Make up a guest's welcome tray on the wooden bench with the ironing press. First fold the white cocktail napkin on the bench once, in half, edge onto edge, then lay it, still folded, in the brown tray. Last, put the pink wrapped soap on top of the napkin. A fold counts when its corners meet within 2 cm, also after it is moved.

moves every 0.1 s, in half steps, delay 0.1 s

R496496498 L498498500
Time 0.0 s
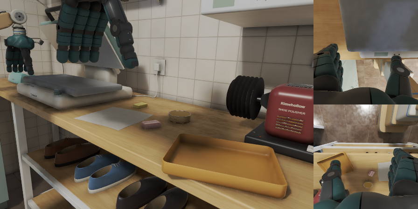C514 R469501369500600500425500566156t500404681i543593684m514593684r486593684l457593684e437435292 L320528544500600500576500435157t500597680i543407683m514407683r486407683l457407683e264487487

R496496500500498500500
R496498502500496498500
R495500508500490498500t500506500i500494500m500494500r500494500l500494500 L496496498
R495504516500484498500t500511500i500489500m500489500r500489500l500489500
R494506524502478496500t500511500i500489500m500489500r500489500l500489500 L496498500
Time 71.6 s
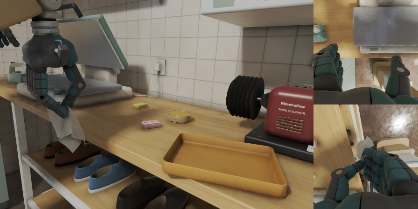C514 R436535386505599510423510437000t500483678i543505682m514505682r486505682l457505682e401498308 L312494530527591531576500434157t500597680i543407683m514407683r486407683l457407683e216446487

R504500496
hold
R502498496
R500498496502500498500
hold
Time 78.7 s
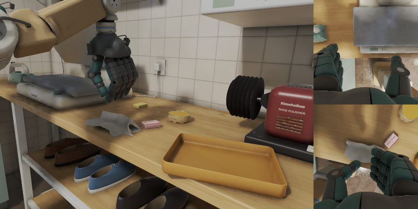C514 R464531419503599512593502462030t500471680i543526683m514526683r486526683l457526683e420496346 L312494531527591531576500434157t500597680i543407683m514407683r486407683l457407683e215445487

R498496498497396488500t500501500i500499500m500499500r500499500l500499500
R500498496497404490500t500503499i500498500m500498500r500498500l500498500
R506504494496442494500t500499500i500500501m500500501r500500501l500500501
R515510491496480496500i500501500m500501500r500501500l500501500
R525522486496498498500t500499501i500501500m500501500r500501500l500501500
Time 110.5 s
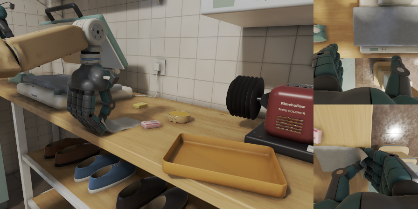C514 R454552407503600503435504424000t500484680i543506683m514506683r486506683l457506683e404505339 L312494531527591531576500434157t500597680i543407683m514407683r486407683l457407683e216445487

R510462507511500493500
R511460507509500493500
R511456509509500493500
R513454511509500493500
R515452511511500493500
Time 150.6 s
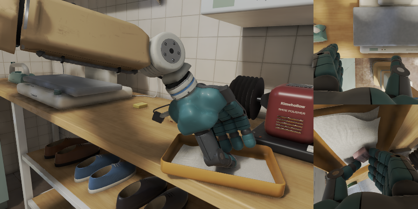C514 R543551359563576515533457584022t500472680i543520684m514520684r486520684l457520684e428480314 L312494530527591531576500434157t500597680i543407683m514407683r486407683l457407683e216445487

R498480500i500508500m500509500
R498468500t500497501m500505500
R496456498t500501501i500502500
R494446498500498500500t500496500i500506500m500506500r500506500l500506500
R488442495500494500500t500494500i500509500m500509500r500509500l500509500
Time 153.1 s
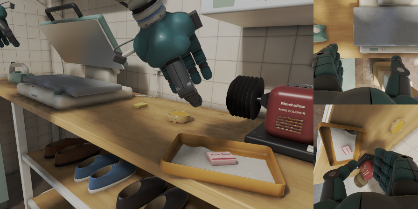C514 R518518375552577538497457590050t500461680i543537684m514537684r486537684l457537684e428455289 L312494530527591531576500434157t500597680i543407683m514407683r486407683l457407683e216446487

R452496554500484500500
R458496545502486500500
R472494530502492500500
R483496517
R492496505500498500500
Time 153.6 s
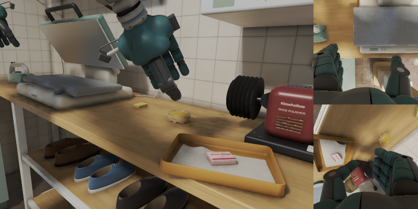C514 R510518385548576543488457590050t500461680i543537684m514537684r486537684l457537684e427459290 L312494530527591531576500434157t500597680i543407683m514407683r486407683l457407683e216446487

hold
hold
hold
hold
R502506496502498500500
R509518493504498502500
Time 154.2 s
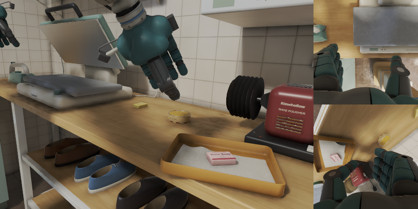C514 R509518386547576544487457589050t500461680i543537684m514537684r486537684l457537684e427460291 L312494530527591531576500434157t500597680i543407683m514407683r486407683l457407683e216446487

R517536489506496502500
R523552486508494503500
R527562482508494503500
R527564482510494503500
R523560486508494501500
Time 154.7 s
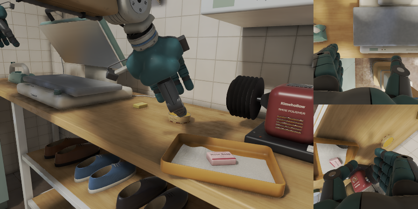C514 R516531382543575551484451586050t500461680i543537684m514537684r486537684l457537684e425470295 L312494530527591531576500434157t500597680i543407683m514407683r486407683l457407683e216446487

R519554487506496500500
R509542493
R500534496
R496528500500500500500
R498520504
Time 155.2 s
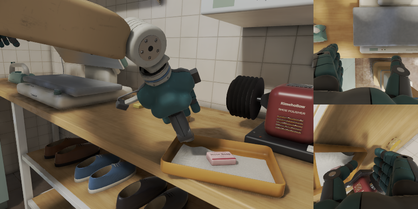C514 R519545380541573555483447583050t500461680i543537684m514537684r486537684l457537684e423478301 L312494530527591531576500434157t500597680i543407683m514407683r486407683l457407683e216445487

R497514508
R496510506
R496504504
R498500502
R498498500
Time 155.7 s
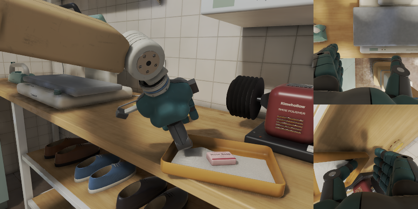C514 R519549382540573555483447583050t500461680i543537684m514537684r486537684l457537684e423480304 L312494530527591531576500434157t500597680i543407683m514407683r486407683l457407683e216445487

hold
hold
R498498500
R498500500
R498500498
R498502498
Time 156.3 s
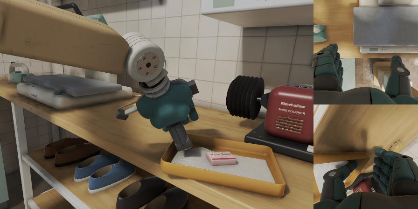C514 R519549382541573555483447583050t500461680i543537684m514537684r486537684l457537684e423480304 L312494530527591531576500434157t500597680i543407683m514407683r486407683l457407683e216446487

hold
R498498500
R498494500
R498490500
R498486498t500498500
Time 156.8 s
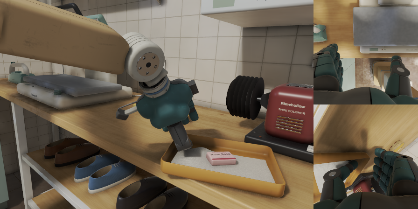C514 R519549382541573555483447583050t500461680i543537684m514537684r486537684l457537684e423480304 L312494530527591531576500434157t500597680i543407683m514407683r486407683l457407683e216446487

R496480498t500499500
R496472500
R496464500
R494452500498500500500
R490440503498502498500
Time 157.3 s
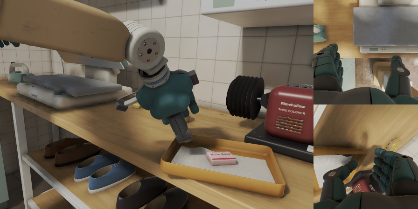C514 R519543382541573555483447583050t500460680i543537684m514537684r486537684l457537684e423477302 L312494530527591531576500434157t500597680i543407683m514407683r486407683l457407683e216445487

R479428506494504498500
R469422510490506497500
R465422511490508497500
R467428511492508497500
R473444508494504498500
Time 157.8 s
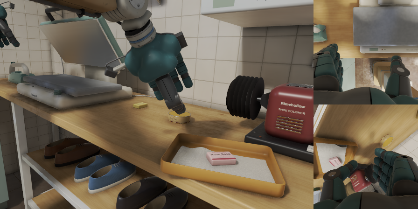C514 R512522385546576546487455588050t500460680i543537684m514537684r486537684l457537684e426463292 L312494530527591531576500434157t500597680i543407683m514407683r486407683l457407683e216446487

R482462505494502498500
R490478503
R496490502
hold
hold
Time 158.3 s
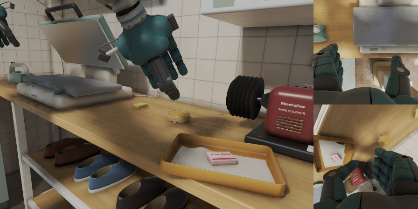C514 R509518386547577543487457589050t500460680i543537684m514537684r486537684l457537684e427460291 L312494530527591531576500434157t500597680i543407683m514407683r486407683l457407683e216446487

hold
hold
R502510496502500500500
R509526493504498500500
R515548485508494503500
R522564482510492503500
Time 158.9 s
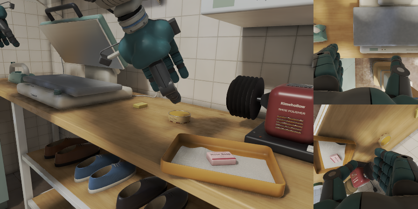C514 R510521385547576545487456589050t500460680i543537684m514537684r486537684l457537684e427462291 L312494530527591531576500434157t500597680i543407683m514407683r486407683l457407683e216446487

R524574480510492503500
R522572482510494503500
R513564487508496503500
R507550492504498500500
R502536496
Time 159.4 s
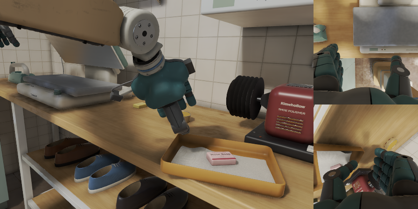C514 R517541381540573555483447583050t500460680i543537684m514537684r486537684l457537684e423476298 L312494530527591531576500434157t500597680i543407683m514407683r486407683l457407683e216446487

R502524498
R504514498
R506512498
R506510496
R504508498
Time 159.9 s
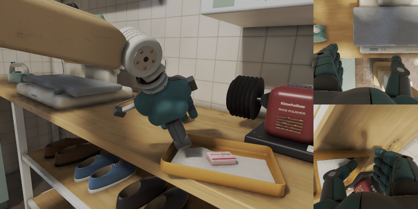C514 R518548380541573555483447583050t500460680i543537684m514537684r486537684l457537684e422479302 L312494530527591531576500434157t500597680i543407683m514407683r486407683l457407683e216445487

R502506498
R500504498
hold
hold
R498496500
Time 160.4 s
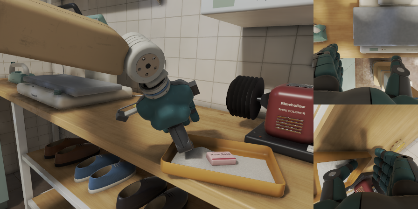C514 R519549380541573555482447583050t500461680i543537684m514537684r486537684l457537684e423480303 L312494530527591531576500434157t500597680i543407683m514407683r486407683l457407683e216446487

R498490498
R498484498
R498480498
R498472500
R498462500
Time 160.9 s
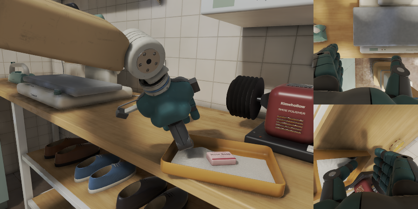C514 R519547380541573555483447583050t500461680i543537684m514537684r486537684l457537684e423478301 L312494530527591531576500434157t500597680i543407683m514407683r486407683l457407683e216446487

R494452502
R488442505498502500500
R479430510494504498500
R469422516492506497500
R463422517490508497500
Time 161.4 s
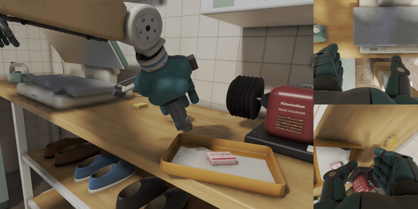C514 R517534381542574552484449585050t500461680i543537684m514537684r486537684l457537684e425471296 L312494530527591531576500434157t500597680i543407683m514407683r486407683l457407683e216446487

R465426517490508497500
R471442514492504497500
R481460511494502498500
R492480503
hold
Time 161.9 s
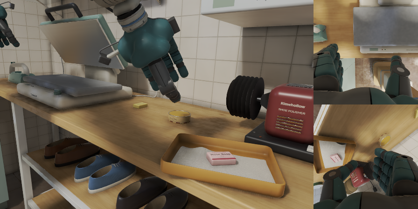C514 R510518385547577543487457589050t500461680i543537684m514537684r486537684l457537684e427460291 L312494530527591531576500434157t500597680i543407683m514407683r486407683l457407683e216446487

R498496498
hold
R498498498500502500500t500503500i500497500m500497500r500497500l500497500
R505502490500504500500t500505500i500494500m500494500r500494500l500494500
R516506481502508500500
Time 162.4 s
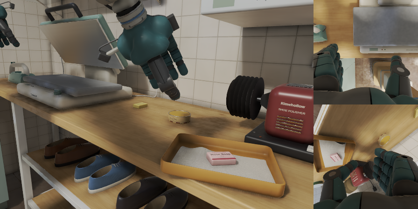C514 R510518385548577543488457590048t500462680i543535684m514535684r486535684l457535684e427460291 L312494530527591531576500434157t500597680i543407683m514407683r486407683l457407683e216446487

R531514466502516500500t500505500i500494500m500494500r500494500l500494500
R544522453502524500500t500505500
R553528444502528500500t500502500i500499500m500499500r500499500l500499500
R555528442500530498500t500507498i500497499m500497499r500497499l500497499
R555528442500530498500t500501500i500499500m500499500r500499500l500499500
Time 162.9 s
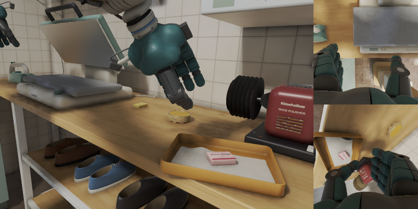C514 R521524374555576534506456589036t500467680i543529684m514529684r486529684l457529684e427464293 L312494530527591531576500434157t500597680i543407683m514407683r486407683l457407683e216446487

R555528442502530498500t500505499i500497499m500497499r500497499l500497499
R555530442502528498500t500500501i500500501m500500501r500500501l500500501
R552534448500526498500i500501500m500501500r500501500l500501500
R543536463500520498500i500501500m500501500r500501500l500501500
R530536480500512498500
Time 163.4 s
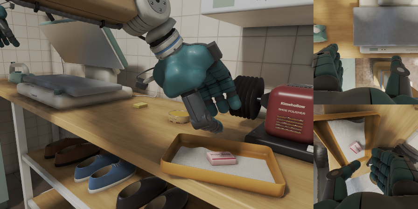C514 R535532360561576522527454585032t500470680i543527684m514527684r486527684l457527684e428469298 L312493530527591531576500434157t500597680i543407683m514407683r486407683l457407683e216445487

R517536493498506498500
R510534501
R506526504
R504514502
R500504500500500500500
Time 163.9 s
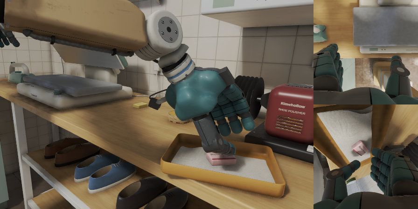C514 R541543358563576518531454583033t500469680i543528683m514528683r486528683l457528683e428476306 L312494530527591531576500434157t500597680i543407683m514407683r486407683l457407683e216445487

hold
hold
hold
R498500500500502502500
R502504498500504504500
R504510498500506506500
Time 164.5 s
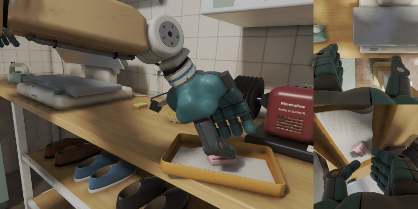C514 R542544358562576517532455583033t500469680i543528683m514528683r486528683l457528683e428477308 L312494530527591531576500434157t500597680i543407683m514407683r486407683l457407683e216445487

R506516498499508508500
R506518500500506506500
R502518500500504504500
R498516498500504502500
R498512498
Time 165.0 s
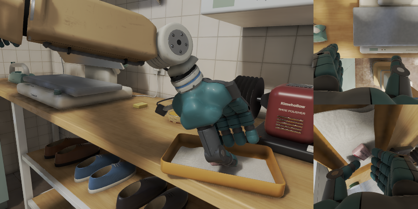C514 R544550358559580514539457581033t500469680i543528683m514528683r486528683l457528683e431479315 L313494530527591531576500434157t500597680i543407683m514407683r486407683l457407683e216445487

R496508500
R496508500
hold
hold
hold
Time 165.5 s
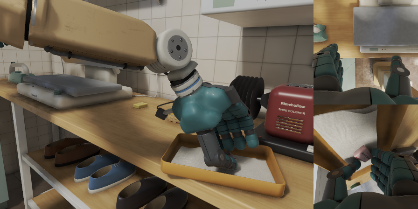C514 R544551357559580513540458581031t500471680i543528683m514528683r486528683l457528683e431479316 L312494530527591531576500434157t500597680i543407683m514407683r486407683l457407683e216446487

Rt500497501
hold
R496504500t500496501
R496502500
R496500500
R496498500
Rt500496502
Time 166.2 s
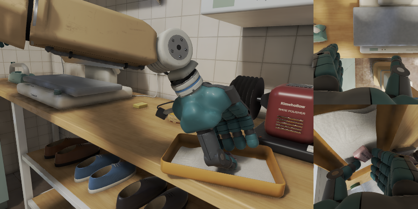C514 R544551358559580513540458581032t500470680i543528683m514528683r486528683l457528683e431479316 L312494530527591531576500434157t500597680i543407683m514407683r486407683l457407683e216446487

hold
Rt500500501i500498500m500498500r500498500l500498500
Rt500505500i500496500m500496500r500496500l500496500
Rt500506500i500496500m500496500r500496500l500496500
Rt500506500i500496500m500496500r500496500l500496500
Rt500505500i500496500m500496500r500496500l500496500
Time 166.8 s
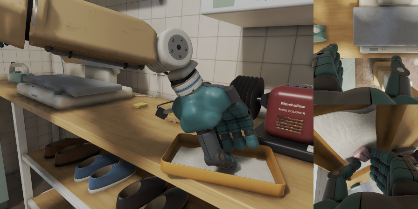C514 R544551358559580513540457581026t500473680i543525683m514525683r486525683l457525683e431479316 L312494530527591531576500434157t500597680i543407683m514407683r486407683l457407683e216445487

Rt500505500i500496500m500496500r500496500l500496500
Rt500501500i500501500m500495500r500495500l500495500
Ri500501500m500495500r500495500l500495500
Rm500495500r500495500l500495500
Rm500494500r500494500l500494500
hold
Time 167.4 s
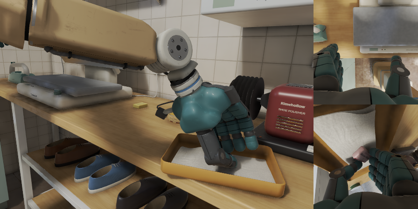C514 R544551358559580514540457581020t500475681i543521684m514521684r486521684l457521684e431479315 L312494530527591531576500434157t500597680i543407683m514407683r486407683l457407683e216445487

Rm500494499r500494499l500494499
Rm500493499r500493499l500493499
hold
hold
hold
